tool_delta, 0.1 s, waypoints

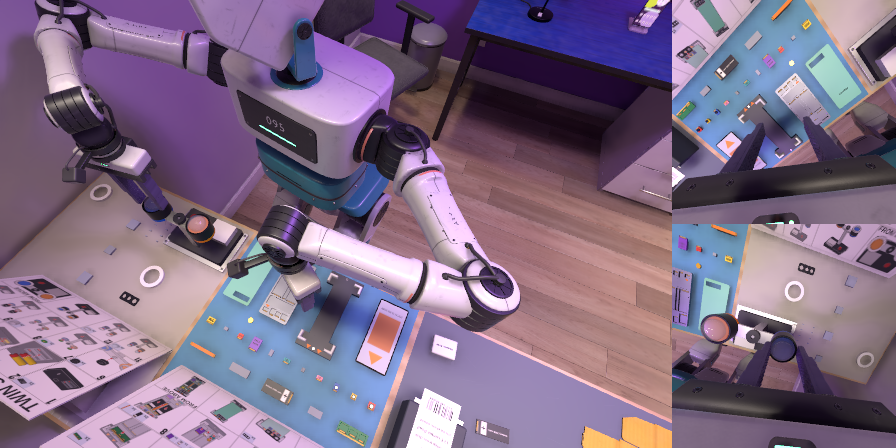R -413 637 421, 0 100 0, -96 0 29, 47. L -69 678 226, 0 100 0, -52 0 85, 72. Base. Camera 826, 1 87 49, 100 -2 0

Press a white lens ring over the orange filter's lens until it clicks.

R501500500500500500500 L500501500500500500500 B500500500
